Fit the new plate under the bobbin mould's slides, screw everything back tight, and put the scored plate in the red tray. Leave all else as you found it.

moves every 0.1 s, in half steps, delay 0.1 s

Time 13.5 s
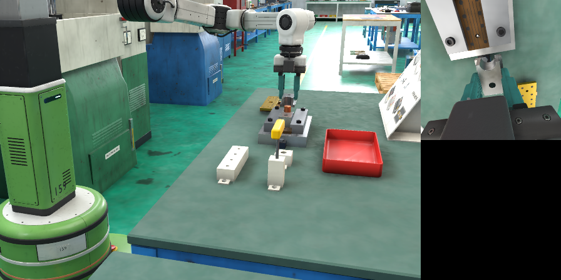C519 R559580604500600500403500524035e503522665

R476552528
R490554510
R498540502
R500526500
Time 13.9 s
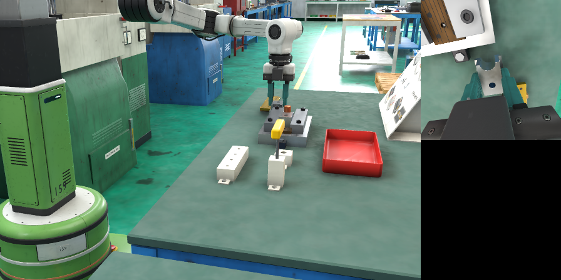C519 R553589611500600499403500525035e494527669

R500514500
R500506500
hold
hold
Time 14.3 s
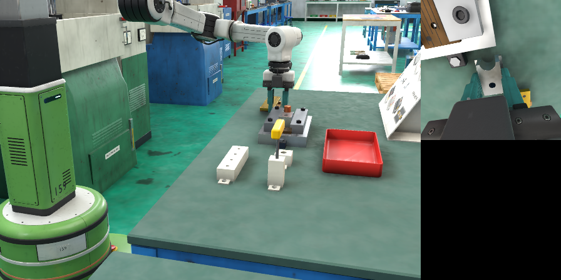C519 R553594611500600500403500525035e493530668

hold
hold
hold
R500498500
hold
hold
hold
R498500500500500500515
R498500500500500500514
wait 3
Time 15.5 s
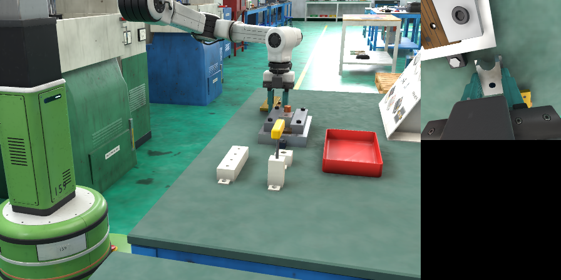C519 R553594611500600500403500525037e493530668

hold
hold
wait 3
R500478500
R500454496
